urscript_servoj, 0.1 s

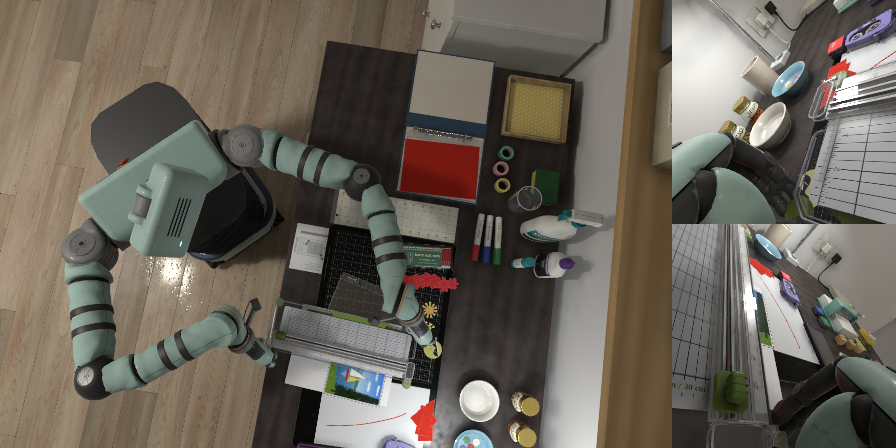R joints 127 52 -79 107 -144 98 -125, 623 -23 77, 6 3 -100, 100 4 6, 14, tips 7 24 104, 17 48 106, 4 52 106. L joints 111 65 -67 65 89 -74 55, 809 310 79, 11 3 -99, -99 -10 -11, 14, tips 14 -25 104, 19 -52 105, 4 -50 105. Torso joints 37. Camera 594 212 1238, -12 8 -99, 58 82 0
servoj([2.2120, 0.9071, -1.3814, 1.8711, -2.5135, 1.7019, -2.1806]) # right
rq_move(211) # right
set_thumb([0.007, 0.024, 0.104]) # right
set_index([0.017, 0.048, 0.106]) # right
set_middle([0.004, 0.052, 0.106]) # right
servoj([1.9338, 1.1357, -1.1745, 1.1282, 1.5583, -1.2882, 0.9628]) # left
rq_move(211) # left
set_thumb([0.014, -0.025, 0.104]) # left
set_index([0.019, -0.052, 0.105]) # left
set_middle([0.004, -0.050, 0.105]) # left
set_torso([0.037])

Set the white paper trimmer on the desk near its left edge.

servoj([2.1864, 0.8891, -1.4467, 1.8217, -2.4562, 1.6018, -2.1507]) # right
rq_move(255) # right
set_thumb([0.016, 0.064, 0.083]) # right
set_index([0.017, 0.019, 0.089]) # right
set_middle([0.004, 0.035, 0.098]) # right
servoj([1.8229, 1.0426, -1.0491, 1.0244, 1.4957, -1.3071, 0.8998]) # left
rq_move(255) # left
set_thumb([0.017, -0.061, 0.085]) # left
set_index([0.016, -0.026, 0.092]) # left
set_middle([0.004, -0.039, 0.098]) # left
set_torso([0.064])
